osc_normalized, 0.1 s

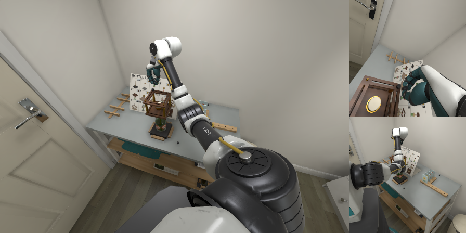R 601 -386 1095, 0 0 -100, 97 26 0, 6, tips 16 35 124, 24 58 125, 7 55 125, -10 43 55, -22 42 50. Base. Head -41 46. Camera 63 -58 1476, 51 -45 -73, -66 -75 1

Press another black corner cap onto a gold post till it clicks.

[-0.002, 0.005, 0.003, 0.000, 0.000, 0.000, 1.00, 0.000, 0.000, 0.000, 0.000, 0.000, 0.000, 0.000, 0.000, 0.000, 0.000, 0.000, 0.000, 0.000, 0.000, 0.000, -0.082, -0.102, 0.031, 0.000, 0.000]
